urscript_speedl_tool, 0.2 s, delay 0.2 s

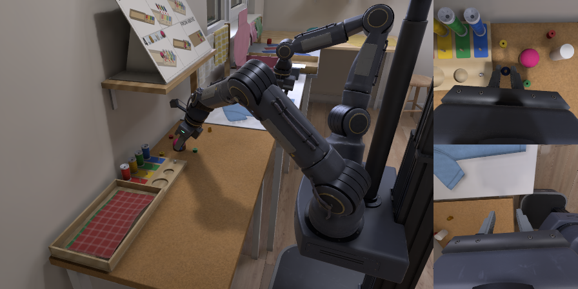R 239 513 1230, -9 100 3, 95 9 -29, 46. L -145 586 1024, -45 87 20, 41 0 91, 20. Base. Camera 1405, -1 50 87, 100 1 0

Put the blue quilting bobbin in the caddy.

speedl(in_tool([0.000, 0.000, 0.000, 0.00, 0.00, 0.00]), a=5) # right
rq_move(149) # right
speedl(in_tool([0.046, -0.086, 0.028, 0.07, -0.01, -0.11]), a=5) # left
rq_move(215) # left
set_base([0.000, 0.000, 0.00])
